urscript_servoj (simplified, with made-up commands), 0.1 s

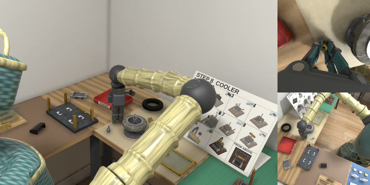R joints 118 32 60 94 113 75 -60, 793 -114 21, 0 0 -100, -92 -39 0, 18. Torso joints 423. Camera -397 -453 820, 87 18 -47, 23 -97 6
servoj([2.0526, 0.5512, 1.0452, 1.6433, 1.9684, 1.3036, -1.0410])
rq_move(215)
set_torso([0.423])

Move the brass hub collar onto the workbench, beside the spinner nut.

servoj([2.0494, 0.5516, 1.0436, 1.6438, 1.9658, 1.3000, -1.0408])
rq_move(176)
